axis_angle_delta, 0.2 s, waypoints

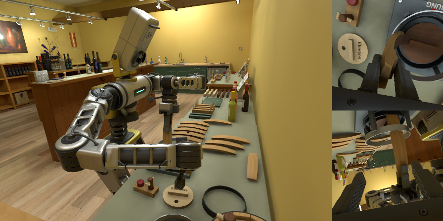R 387 -241 219, -37 82 -44, -91 -42 0, 70. L 279 -75 215, -1 -21 -98, 1 98 -21, 21. Base. Camera 571 -791 554, -36 88 -31, 93 37 -5

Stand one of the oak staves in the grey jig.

right position: 0.0 0.0 0.0; rotation: 0.75 0.29 0.60 0.1
left position: 0.0 0.0 -0.2; gripper: 0.0
base: 0.0 0.0 0.0
